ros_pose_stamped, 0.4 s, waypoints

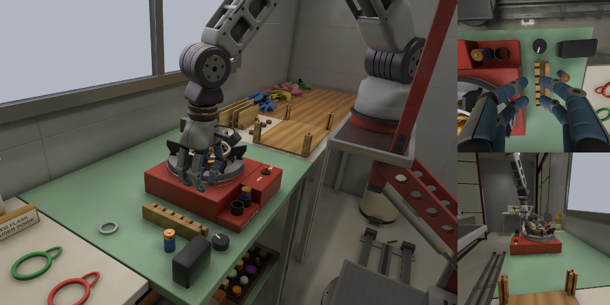R 516 534 140, 1 0 -100, 1 100 0, 17, tips 19 -16 146, 18 16 147, -18 16 147, -18 -17 146. Base. Camera 184 1004 486, 44 -79 -43, -86 -51 6
pose: {position: {x: 0.5162, y: 0.5339, z: 0.1399}, orientation: {x: 0.004, y: 1.000, z: -0.001, w: 0.007}}
gripper: {position: 0.0167}
thumb: {thumb_x: 0.0185, thumb_y: -0.0164, thumb_z: 0.1465}
index: {index_x: 0.0184, index_y: 0.0163, index_z: 0.1469}
middle: {middle_x: -0.0184, middle_y: 0.0162, middle_z: 0.1465}
ring: {ring_x: -0.0184, ring_y: -0.0167, ring_z: 0.1464}
base: {forward: 0.0000, left: 0.0000, turn_left: 0.000}

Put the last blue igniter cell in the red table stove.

pose: {position: {x: 0.5604, y: 0.6242, z: 0.0839}, orientation: {x: 0.004, y: 1.000, z: 0.000, w: 0.005}}
gripper: {position: 0.0175}
thumb: {thumb_x: 0.0184, thumb_y: -0.0168, thumb_z: 0.1467}
index: {index_x: 0.0184, index_y: 0.0161, index_z: 0.1469}
middle: {middle_x: -0.0184, middle_y: 0.0158, middle_z: 0.1469}
ring: {ring_x: -0.0184, ring_y: -0.0170, ring_z: 0.1465}
base: {forward: 0.0000, left: -0.0001, turn_left: 0.000}
